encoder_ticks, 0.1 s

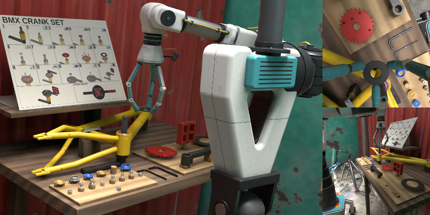R joints 97 39 -80 114 97 -100 -54, 541 -107 187, 0 0 -100, -64 76 0, 43, tips 0 -28 199, 25 13 200, -24 13 200. Torso joints 308. Base. Camera -675 800 531, 76 -61 -22, -60 -79 11
3149,2489,1134,3350,3148,911,1437,43,0,-28,199,25,13,200,-24,13,200,308,0,0,2048

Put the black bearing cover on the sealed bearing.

3163,2409,1120,3309,3149,924,1475,28,0,-26,199,21,12,200,-20,12,199,307,0,0,2048
